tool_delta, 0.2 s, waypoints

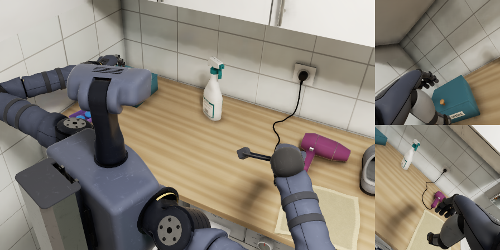R 260 744 779, 8 97 22, 33 -23 92, 50, tips 15 14 124, 21 79 125, 4 79 125, -12 80 121, -28 81 110. L -272 786 1379, 16 85 50, -26 53 -81, 81, tips 15 1 124, 21 -95 125, 4 -94 125, -13 -95 122, -28 -95 107. Base. Camera 980, 1 60 80, 100 -1 0

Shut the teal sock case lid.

R500500501500500500501t500500500i500500500m500500500r500500500l500500500 L499500491500500500499t500500500i500501500m500500500r500500500l500500500 B500500500
